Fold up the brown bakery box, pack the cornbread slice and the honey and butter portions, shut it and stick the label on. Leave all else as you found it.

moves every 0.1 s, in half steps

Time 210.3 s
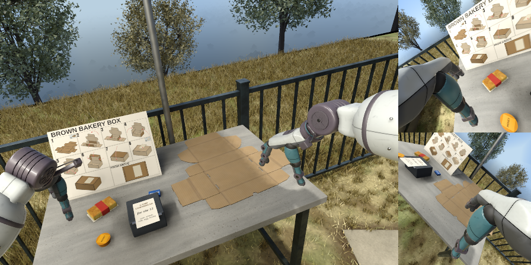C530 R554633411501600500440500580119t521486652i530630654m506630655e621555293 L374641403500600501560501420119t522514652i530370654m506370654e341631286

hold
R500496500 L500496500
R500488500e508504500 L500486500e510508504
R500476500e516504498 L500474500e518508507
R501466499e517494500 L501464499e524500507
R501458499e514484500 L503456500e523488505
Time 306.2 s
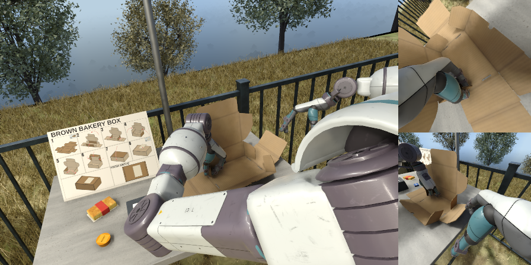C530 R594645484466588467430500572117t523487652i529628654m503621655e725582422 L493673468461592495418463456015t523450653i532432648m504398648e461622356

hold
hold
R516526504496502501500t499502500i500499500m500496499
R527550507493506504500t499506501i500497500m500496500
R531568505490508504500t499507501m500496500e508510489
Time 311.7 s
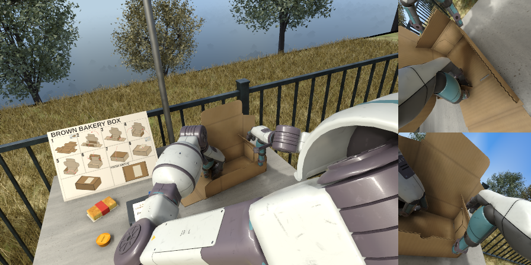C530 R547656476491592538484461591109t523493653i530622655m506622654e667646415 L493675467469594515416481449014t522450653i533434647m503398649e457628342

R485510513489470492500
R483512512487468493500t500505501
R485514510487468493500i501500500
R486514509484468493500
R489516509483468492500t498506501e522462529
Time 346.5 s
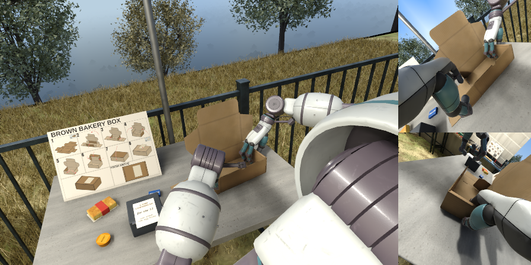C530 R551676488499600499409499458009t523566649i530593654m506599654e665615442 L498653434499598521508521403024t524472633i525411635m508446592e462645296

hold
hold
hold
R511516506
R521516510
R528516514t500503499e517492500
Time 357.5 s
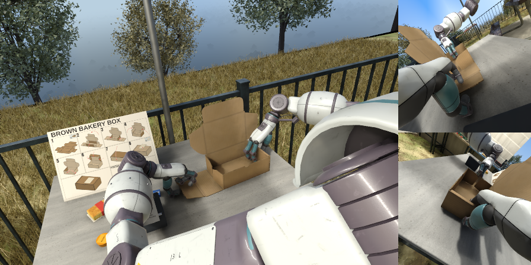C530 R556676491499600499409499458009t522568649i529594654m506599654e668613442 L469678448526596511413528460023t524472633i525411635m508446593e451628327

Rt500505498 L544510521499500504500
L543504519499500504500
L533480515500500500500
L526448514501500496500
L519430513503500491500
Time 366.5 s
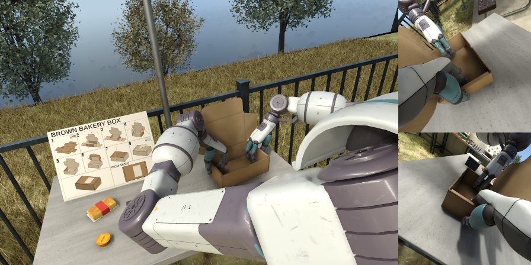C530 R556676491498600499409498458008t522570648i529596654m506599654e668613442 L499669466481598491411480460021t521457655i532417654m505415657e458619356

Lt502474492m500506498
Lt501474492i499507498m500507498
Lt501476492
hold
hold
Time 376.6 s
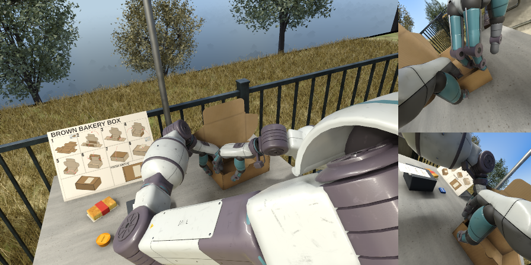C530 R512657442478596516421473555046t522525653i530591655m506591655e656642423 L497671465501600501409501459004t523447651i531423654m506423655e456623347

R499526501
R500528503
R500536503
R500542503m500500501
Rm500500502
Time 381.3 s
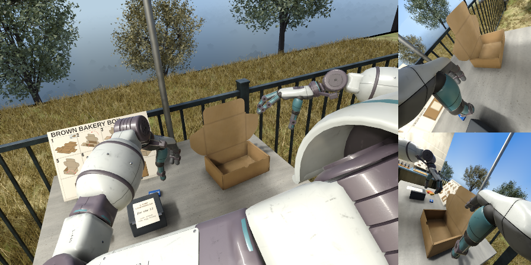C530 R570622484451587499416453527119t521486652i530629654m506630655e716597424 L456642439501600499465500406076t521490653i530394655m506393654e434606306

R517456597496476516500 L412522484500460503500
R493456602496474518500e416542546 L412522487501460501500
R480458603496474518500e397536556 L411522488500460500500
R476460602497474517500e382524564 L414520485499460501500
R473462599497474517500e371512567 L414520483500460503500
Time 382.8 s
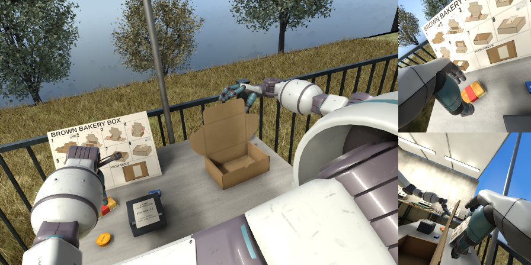C530 R527621509433556452443419485119t521486652i530629654m506630654e632609448 L389656427501600500566499424076t521490653i530394655m506393654e432603294

R406528450e457524484 L450510491500474503500
R413526452e462526485 L483506497
R444514468e477518492 L500502500
R479504488
R500502500
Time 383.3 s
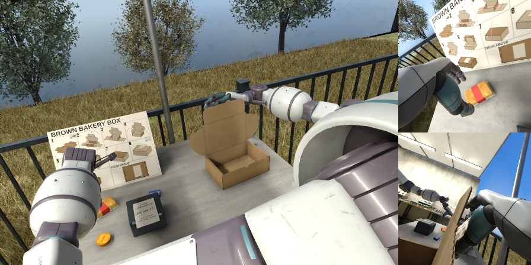C530 R512625500433557452443419484119t521486652i530629654m506630654e625613445 L384657426500600500571500430076t521490653i530394655m506393654e433604296

R503502503500500500500
R501502501
hold
hold
hold
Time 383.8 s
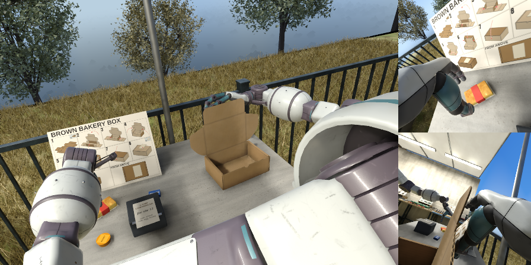C530 R512625501433557452443419484119t521486652i530629654m506630654e624613445 L384657426500600500571500430076t521490653i530394655m506393654e433604296

R501498499
R503496497 L501498499
R501498499
hold
hold
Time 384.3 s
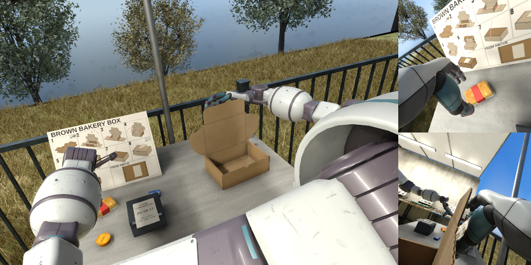C530 R512625500433557452443419484119t521486652i530629654m506630654e625613445 L385657426500600500571500430076t521490653i530394655m506393654e433604296

hold
L504516510500498500500
L510532518500496500500
L513544524500494500500
L510540521500494500500
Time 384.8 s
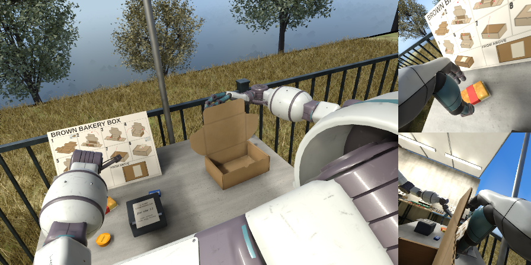C530 R512625500433557452443419484119t521486652i530629654m506630654e625613445 L386663429500600500573500432076t521490653i530394655m506393654e434607299

L507540515
L503540506
L501544499
L500542497
L500526500
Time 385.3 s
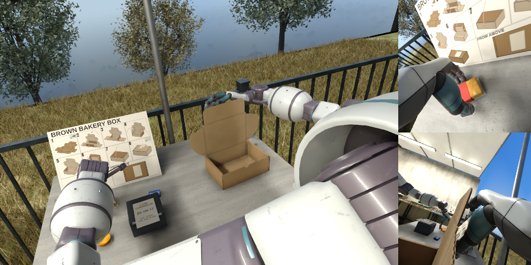C530 R512625500433557452443419484119t521486652i530629654m506630654e625613445 L387673431500600500574499433076t521490653i530394655m506393654e437612301

hold
hold
hold
Lt500496500i500503500m500503500
Lt500495500i500505500m500505500
Lt500495500m500505500
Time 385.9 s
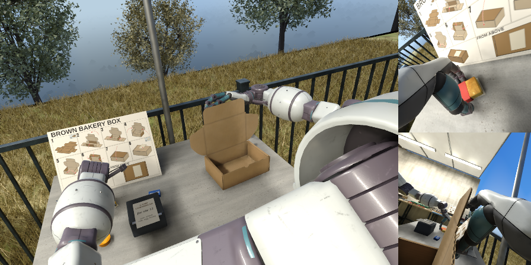C530 R512625500433557452443419484119t521486652i530629654m506630654e625613445 L387674431500600500574500433069t522487653i530397655m506397655e437612301

Lt500496500i500505500m500505500
Lt500496500i500505500m500505500
Lt500496500i500505500m500505500
Lt500496500i500505500m500505500
Lt500496500i500505500m500505500
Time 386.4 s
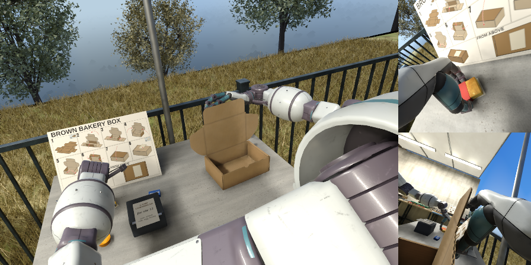C530 R512625500433557452443419484119t521486652i530629654m506630654e625613445 L387674431500600500574500433057t522481653i530404655m506404655e437612301

Lt500496500i500505500m500505500
Lt500496500i500505500m500505500
Lt500498500i500501500m500501500
Lt500496499i500502499
Lm500500499
Lt500494499i500504499m500502499
Lt500495500i500504500m500503499
L500500500
hold
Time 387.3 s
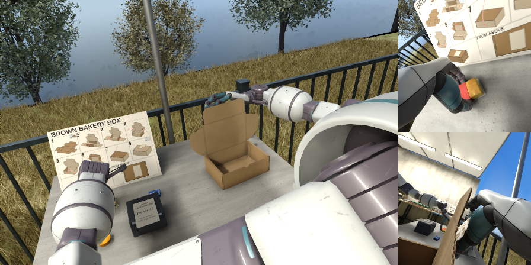C530 R512625500433557452443419484119t521486652i530629654m506630654e625613445 L387674431500600500574500433050t522479653i530408655m506407654e437613301

L500490500
L500472500
L500440500
L500408500
L510392501500504500500e479458493
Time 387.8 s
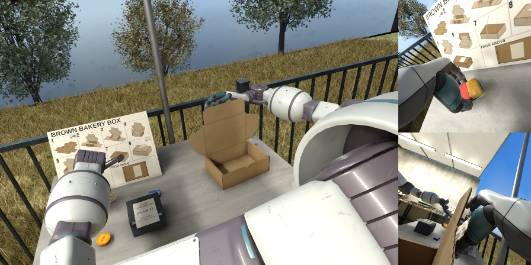C530 R512625500433557452443419484119t521486652i530629654m506630654e625613445 L387660431500600500574500433049t522478653i530409655m506408654e435609301

L534398502500512500500e480458489
L565428502499522499500
L592458506500530497500
L609488506500536497500
L616498504500540497500
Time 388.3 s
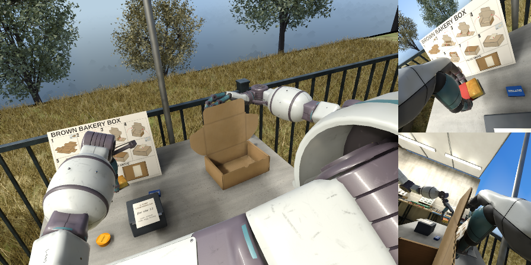C530 R512625500433557452443419484119t521486652i530629654m506630654e625613445 L404647432500600500559500419049t522478653i530409655m506408654e432603296

L617496506500540497500t500495499i500503499m500502500
L617496506500540497500
L617498506500538497500e500498497
L616496504500538497500
L615496506500540497500
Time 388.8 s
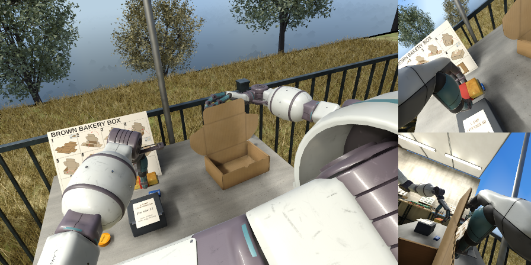C530 R512625500433557452443419484119t521486652i530629654m506630654e625613445 L437646433500600500526500403047t522477653i530410654m506409654e432603294

L617498506500540497500
L617496506500540497500
L617496506500540497500
L615496511500540497500
L609498520499540499500
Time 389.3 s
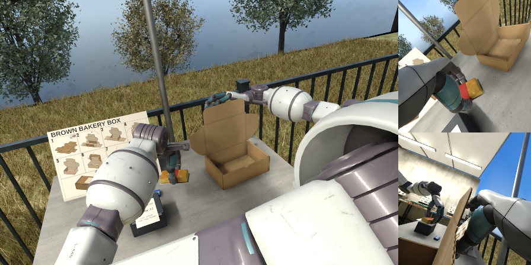C530 R512625500433557452443419484119t521486652i530629654m506630654e625613445 L466645435500600500491500400047t522477653i530410654m506409654e434607299

L601498531499540499500
L591500541500542497500
L583500550500542497500e519520578
L578500554500540497500
L577498556501540499500
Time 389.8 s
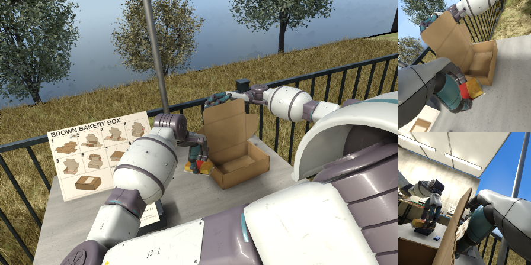C530 R512625500433557452443419484119t521486652i530629654m506630654e625613445 L488645447500600500456500410047t522476653i530410654m506409654e439613317

L578500554501540499500
L578498554500540500500
L578498554499540499500
L577498556500540500500
L577500556501540499500
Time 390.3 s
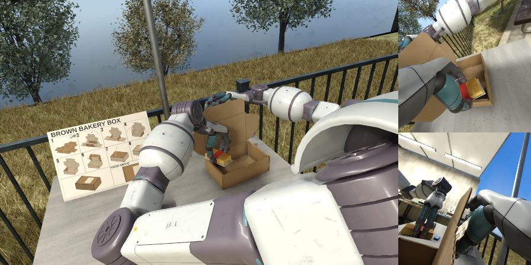C530 R512625500433557452443419484119t521486652i530629654m506630654e625613445 L507645461500600499427500431047t522476653i530410654m506409654e448617340

L577500556501540499500
L578500554500540500500
L570516549500536500500
L556548538500528500500
L534574522500518500500
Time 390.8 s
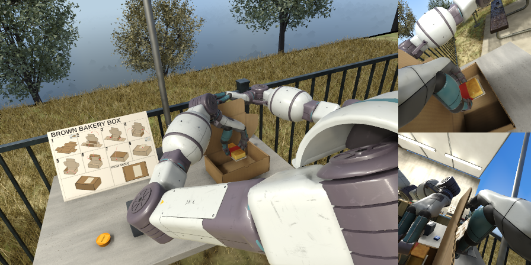C530 R513625500433557452443419484119t521486652i530629654m506630654e625613445 L524651473500600499410500456047t522476653i530410654m506409654e462618361

L514576511e521524504
L501574501e510522490
L499572499
L500564497
L501552499
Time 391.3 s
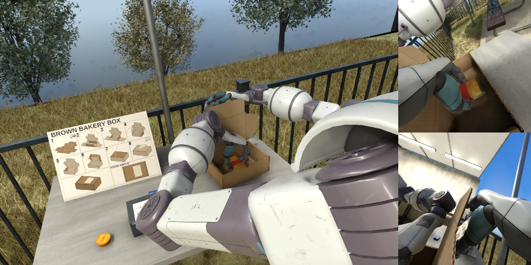C530 R512625500433557452443420484119t521486652i530629654m506630654e625613445 L525669474500600499409500458047t522476653i530410654m506409654e466624361

L500532500
L500514500
hold
hold
hold
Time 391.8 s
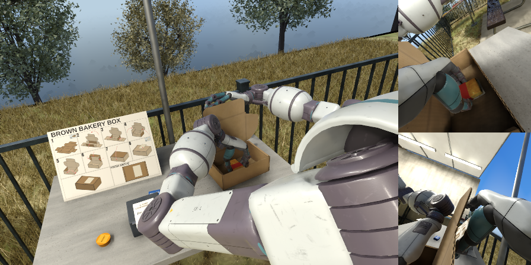C530 R512625500433557452443419484119t521486652i530629654m506630654e625613445 L525672474500600500409500458047t522476653i530410654m506409654e467626360

Lt500498500i500501500m500501500
Lt499500500i500500501m500501500
Lt500501500i500499500m500499500
Lt500501500
Lt500501500i500499499m500498500
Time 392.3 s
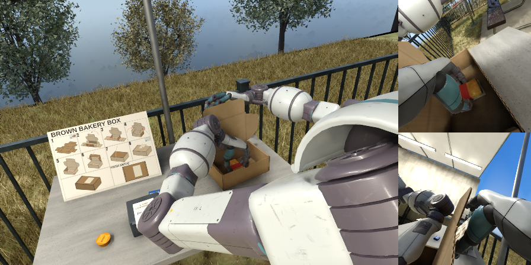C530 R512625500433557452443419484119t521486652i530629654m506630654e625613445 L525672474500600500409500458049t521478653i530409654m506408654e467626360

Lt500501500i500498500m500498500
Lt500505500i500495500m500495500
Lt500507500i500492500m500492500
Li500493500
hold
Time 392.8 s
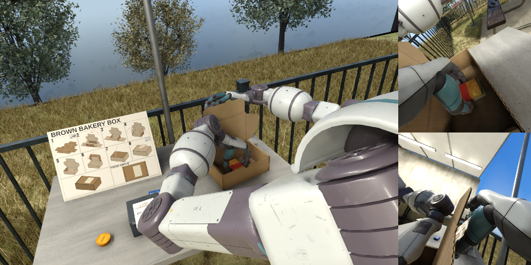C530 R512625500433557452443419484119t521486652i530629654m506630654e625613445 L525672474500600500409500458063t521484653i530401654m506400655e467626360

hold
Li500499500
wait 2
L500490500
L500470500
L500442500
L501418499
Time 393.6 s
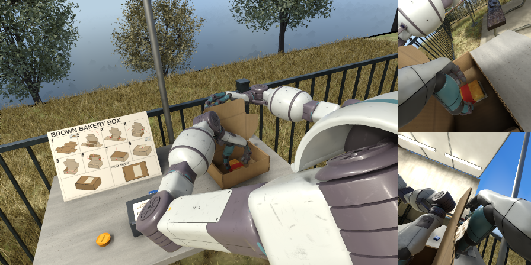C530 R512625500433557452443419484119t521486652i530629654m506630654e625613445 L525667474500600500409500458066t521485653i530399654m506399655e466624360

L501402496
L501396496e479458516
L488410478
L465438444499496499500
L447462414499490499500
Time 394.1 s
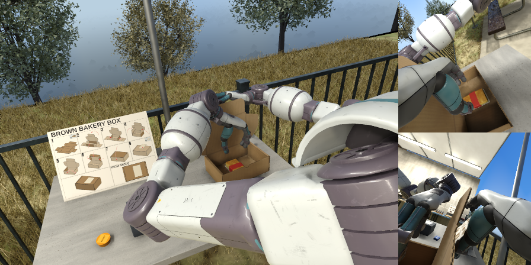C530 R513625501433557452443419484119t521486652i530629654m506630654e625613445 L523644469500600500410500457066t521485653i530399654m506399654e458616359

L438468400499488499500
L438466400499490499500
L439468402499492499500
L441472403497490500500
L439470405497488500500
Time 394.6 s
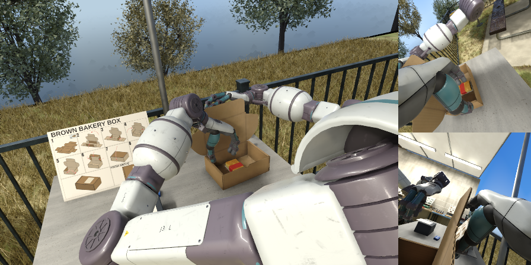C530 R512625500433557452443419484119t521486652i530629654m506630654e625613445 L509637446500600501414501450066t521485653i530399654m506399654e443613333

L432478409499484499500e449464389
L418490417499478499500
L406504430497470500500
L399516446497464500500
L396526457499460499500
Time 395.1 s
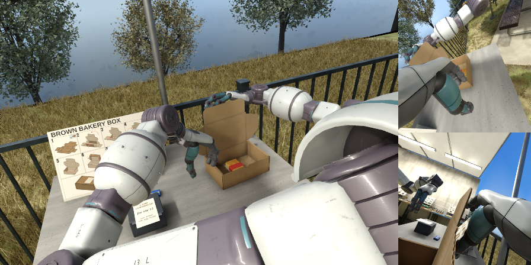C530 R512625500433557452443419484119t521486652i530629654m506630654e625613445 L487634424500600500428500431066t521485653i530399654m506399654e433604304

L395528462500460500500
L393526460499460501500
L393526460499458501500
L395528462500458500500
L395528462501458501500e492432422
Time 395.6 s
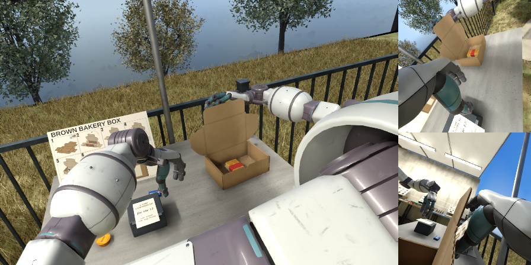C530 R512625500433557452443419484119t521486652i530629654m506630654e625613445 L460641414501600499457500410066t521485653i530399654m506399654e430592281

L395526462500460503500
L396526460500460503500
L396528460500458500500
L393528460500458500500
L395526462500458503500
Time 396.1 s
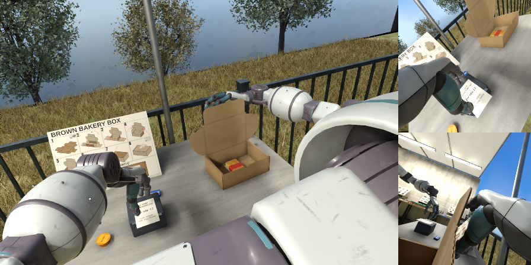C530 R512625500433557452443419484119t521486652i530629654m506630654e625613445 L434648404502600499492500400066t521485653i530399654m506399654e429576266

L395526462500458503500
L396526460500460503500
L395528459500460503500
L396528460500458503500
L395526462499458501500
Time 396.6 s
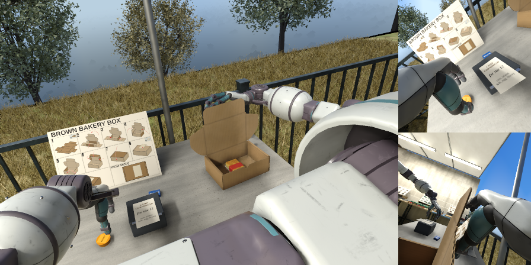C530 R512625500433557452443419484119t521486652i530629654m506630654e625613445 L407654394501600500528500404066t521485653i530399654m506399655e430566261

L418522470499468501500
L456512485500484503500
hold
hold
L503498500
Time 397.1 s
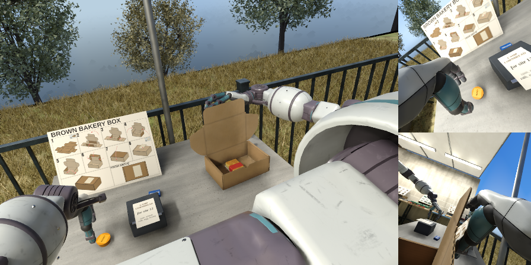C530 R512625500433557452443419484119t521486652i530629654m506630654e625613445 L396657390500600500542500409066t521485653i530399654m506399654e430565260

L503508503t500501500i500499500m500499500
L506526508
L509540514500498500500
L507544515
L506542511
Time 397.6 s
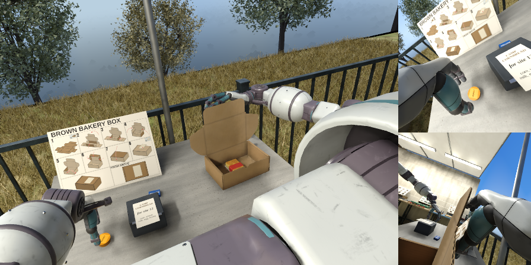C530 R512625500433557452443419484119t521486652i530629654m506630654e625613445 L397664392500600500542500409067t521486653i530399654m506398654e430571262

L503542506
L501542501
L501544499
L500534500
L500518500
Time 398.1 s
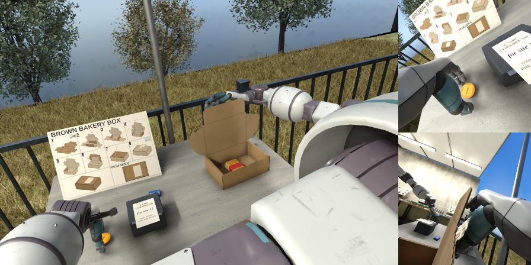C530 R512625500433557452443419484119t521486652i530629654m506630654e625613445 L398673393500600500542500409068t521486653i530399654m506398654e430579264

hold
hold
hold
Lt500496500i500504500m500504500
Lt500494500i500505500m500505500
Li500505500m500505500
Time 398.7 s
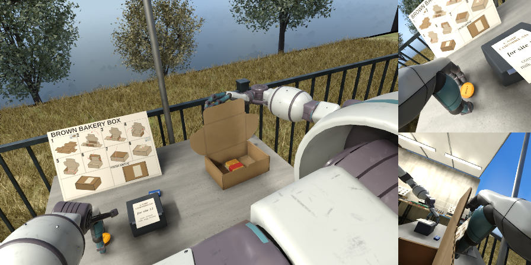C530 R512625500433557452443419484119t521486652i530629654m506630654e625613445 L398675393500600500542500409062t521483653i530401654m506401655e430579264

Lt500496500i500505500m500505500
Lt500496500i500504500m500505500
Li500504500m500505500
Lt500497500i500504500m500505500
Lt500497500i500504500m500505500
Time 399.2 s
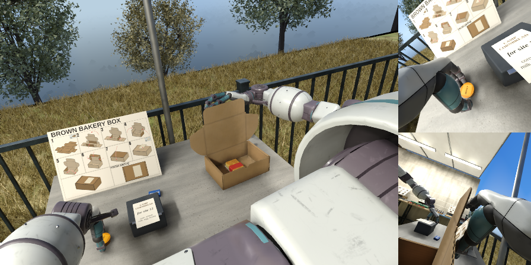C530 R512625500433557452443419484119t521486652i530629654m506630654e625613445 L398675393500600500542500409050t521478653i530407654m506408654e430579264

Lt500496500i500504500m500505500
Lt500496500i500504500m500505500
Lt500496500m500505500
Lt500501500i500498500m500505500
Lm500505500
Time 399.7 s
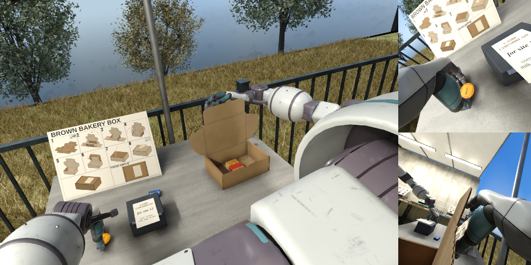C530 R512625500433557452443419484119t521486652i530629654m506630654e625613445 L398675393500600500542500409041t521475653i530411654m506416655e430579264

Lm500505500
Lm500505500
Li500499500m500505500
Lm500505500
Lt500495500i500501500m500500499
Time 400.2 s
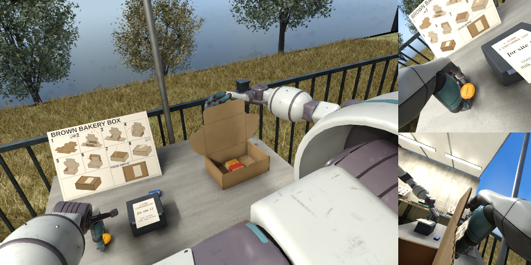C530 R512625500433557452443419484119t521486652i530629654m506630654e625613445 L398675393500600500542500409041t521477653i530408654m506422655e430579264

Lt500492499i500504500m500500499
Lt500494500i500503500
Li500502500
Li500502500m500502500
Lt500497500i500503500
Lt500496500m500503500
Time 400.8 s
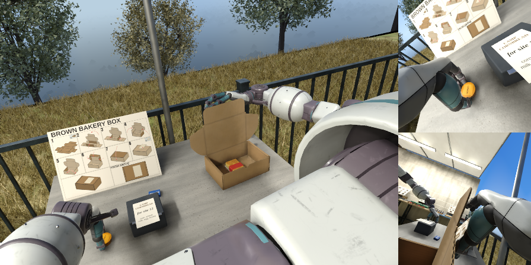C530 R512625500433557452443419484119t521486652i530629654m506630654e625613445 L398675393500600500542500409035t521473653i530411655m506423654e430579264

Lt500495499i500504499
L500490500m500503499
L500472500t500494499i500504499
L499442501i500504500
L501412501
L506394506t501494499
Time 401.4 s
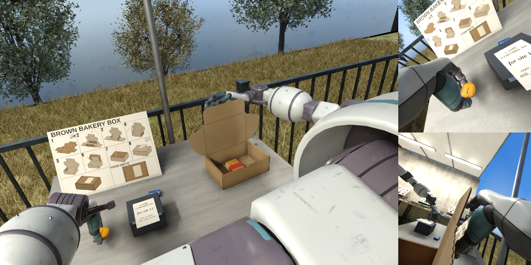C530 R512625500433557452443419484119t521486652i530629654m506630654e625613445 L398664393500600500543500409034t521472653i530411655m506424654e430573262

L521396512t501493499
L544422526i500505499
L570454543
L590486554e497552528
L595498560
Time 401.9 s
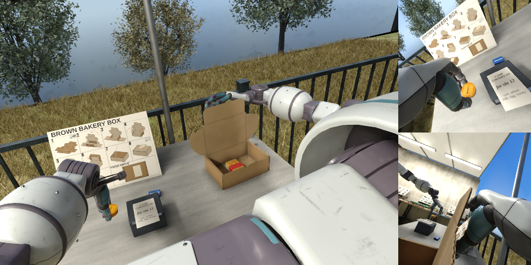C530 R512625500433557452443419484119t521486652i530629654m506630654e625613445 L411648401500600500543500410034t521472653i530411655m506424654e429572264

L595498560
L595500557
L595498557
L595498560
L595500560
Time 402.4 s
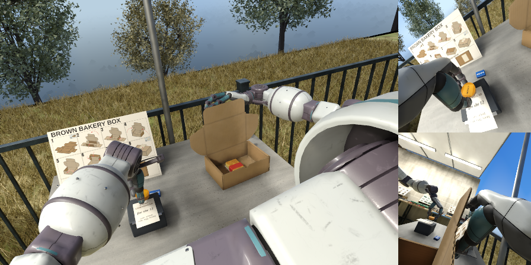C530 R512625500433557452443419484119t521486652i530629654m506630654e625613445 L435647416500600500543500410034t521472653i530411655m506424654e430591277

L595500560e514570575
L597500558
L595498557
L595498557500502503500
L595498557
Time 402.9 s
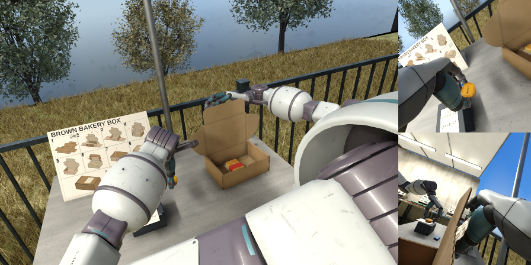C530 R512625500433557452443419484119t521486652i530629654m506630654e625613445 L459647431500600500542500409034t521472653i530411655m506424654e435609297

L595500557
L597498558e535546593
L597500558e536540594
L594498558500500500500e542538594
L595500557e546536593
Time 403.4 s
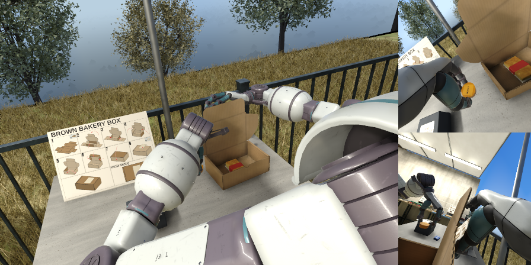C530 R512625500433557452443419484119t521486652i530629654m506630654e625613445 L483647445499600500542500409034t521472653i530411655m506424654e444621321

L595498557e549532593
L595498557e553528591
L595500557e558524590
L597496558e559518588
L595500557e562516586
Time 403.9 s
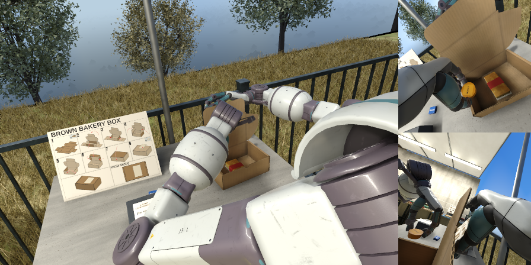C530 R512625500433557452443419484119t521486652i530629654m506630654e625613445 L508646460500600499542500409034t521472653i530411655m506424654e458627344

L595500557e565514583
L595498557e566508581
L595498557e569504578
L595500557e572502576
L583522550e564508554
